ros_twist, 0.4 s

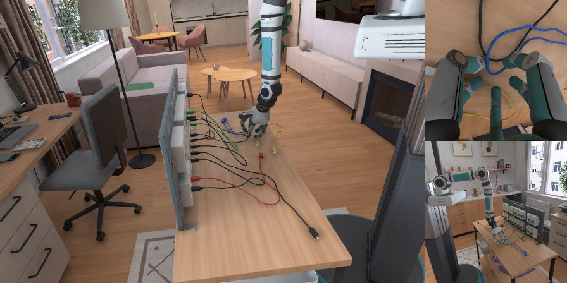R 549 -7 838, 41 -17 -90, -6 -99 16, 44, tips 0 -30 146, 28 -9 147, 17 24 146, -18 24 146, -28 -9 147. Base. Camera 146 1029 1410, 45 -75 -48, -88 -47 -9

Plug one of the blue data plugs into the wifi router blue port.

twist: {linear: {x: 0.004, y: -0.006, z: 0.078}, angular: {x: 0.00, y: 0.00, z: 0.00}}
gripper: {position: 0.044}
thumb: {thumb_x: 0.000, thumb_y: 0.000, thumb_z: 0.000}
index: {index_x: 0.000, index_y: 0.000, index_z: 0.000}
middle: {middle_x: 0.000, middle_y: 0.000, middle_z: 0.000}
ring: {ring_x: 0.000, ring_y: 0.000, ring_z: 0.000}
little: {little_x: 0.000, little_y: 0.000, little_z: 0.000}
cmd_vel: {linear: {x: 0.000, y: 0.000}, angular: {z: 0.000}}
